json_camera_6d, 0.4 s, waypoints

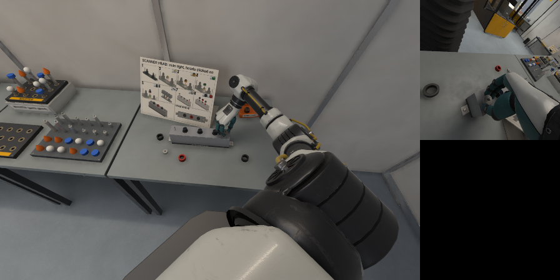R 73 -39 814, 1 60 80, -84 45 -32, 17, tips 15 30 124, 24 62 126, 6 61 125, -10 40 61, -21 40 55. Base. Head -41 53. Camera 1539, 0 -60 -80
{"arm": {"position": [0.073, -0.039, 0.814], "rotation": [0.548, 0.665, -0.507, -0.836, 0.446, -0.319], "gripper": 0.017, "thumb": [0.015, 0.030, 0.124], "index": [0.024, 0.062, 0.126], "middle": [0.006, 0.061, 0.125], "ring": [-0.010, 0.040, 0.061], "little": [-0.021, 0.040, 0.055]}, "base": [0.000, 0.000, 0.000], "head": [-0.719, 0.921]}

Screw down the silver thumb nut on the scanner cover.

{"arm": {"position": [0.073, -0.039, 0.813], "rotation": [-0.147, 0.791, -0.593, -0.989, -0.111, 0.097], "gripper": 0.002, "thumb": [0.018, 0.055, 0.115], "index": [0.022, 0.047, 0.121], "middle": [0.006, 0.050, 0.120], "ring": [-0.010, 0.040, 0.058], "little": [-0.021, 0.040, 0.052]}, "base": [0.000, 0.000, 0.001], "head": [-0.719, 0.920]}
